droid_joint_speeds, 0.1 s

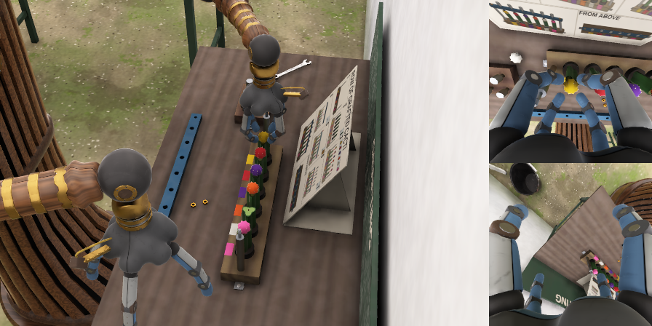R joints 86 94 -82 104 96 -97 -71, 558 -594 380, 0 0 -100, 0 100 0, 195, tips 0 -110 179, 109 0 179, 0 109 179, -109 0 179. L joints 35 69 -88 99 -110 95 23, 671 92 151, 0 0 -100, 77 -64 0, 42, tips 0 31 179, 31 0 179, 0 -31 179, -31 0 179. Torso joints 415. Base. Camera 858 -1196 1328, -13 69 -71, 99 17 -2

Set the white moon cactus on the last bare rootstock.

[0.00, 0.00, 0.00, 0.00, 0.00, 0.00, 0.00, 0.00, 0.000, 0.000, 0.000, 0.000, 0.000, 0.000, 0.000, 0.000, 0.000, 0.000, 0.000, 0.000, 0.10, 0.23, 0.17, 0.15, 0.27, 0.17, -0.20, 0.77, 0.000, 0.000, 0.000, 0.000, 0.000, 0.000, 0.000, 0.000, 0.000, 0.000, 0.000, 0.000, -0.001, 0.000, 0.000, 0.00]
